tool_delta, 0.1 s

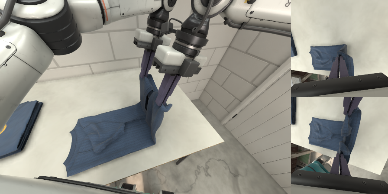R 53 250 224, -24 97 -9, 89 26 36, 4. L -8 249 385, -25 97 -9, 89 26 37, 4. Base. Head 8 46. Camera 503, 0 72 70, 100 0 0

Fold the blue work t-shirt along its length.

R496507498500501502496 L496511497500501503501 B500500510 E500500
